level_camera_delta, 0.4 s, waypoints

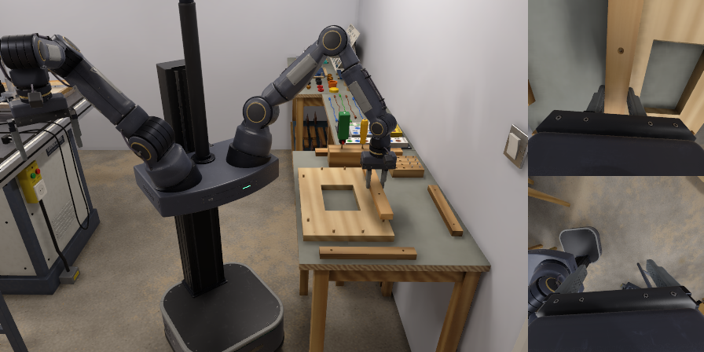R -511 408 874, 0 100 0, -83 0 -55, 110. L 374 738 1227, 0 100 0, -100 0 4, 38. Base. Camera 810, -1 49 87, 100 2 0

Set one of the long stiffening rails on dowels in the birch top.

R500500500500500500500 L499501499500499500490
